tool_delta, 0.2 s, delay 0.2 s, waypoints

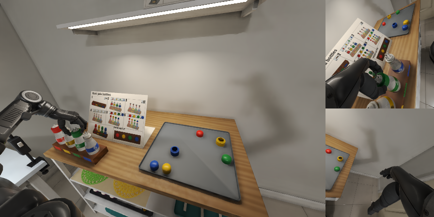R 375 104 114, 0 100 0, 64 0 77, 96, tips 15 -12 123, 21 106 124, 4 106 125, -13 107 122, -28 104 102. L -473 367 469, -1 100 -2, -90 -1 -44, 37, tips 15 -20 124, 24 -72 125, 5 -73 125, -10 -43 56, -22 -41 51. Base. Camera 512, -3 49 87, 100 7 0

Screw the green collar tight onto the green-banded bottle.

R498498500500500500500t500500500 L503500499502500401486t502471491i498514497m500513496r500500500l501501501 B500500500
